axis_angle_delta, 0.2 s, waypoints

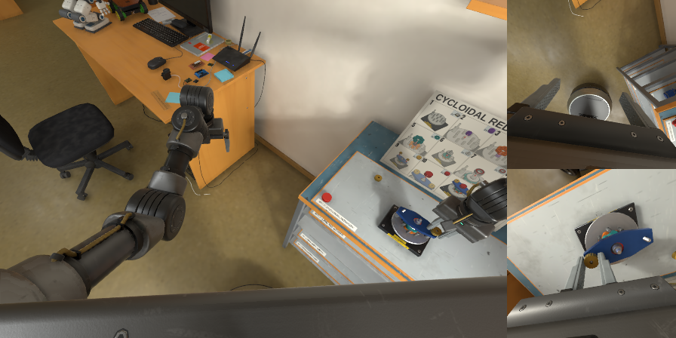R 317 -555 103, 0 0 -100, 84 55 0, 24. L 621 121 148, 0 0 -100, 0 -100 0, 110. Base. Camera 121 -4 768, 55 -3 -83, -5 -100 0

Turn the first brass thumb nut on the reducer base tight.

right position: 0.0 0.1 0.0; rotation: 0.00 0.00 -1.00 31.0; gripper: 0.0
left position: 0.0 0.0 0.0
base: 0.0 0.0 0.0
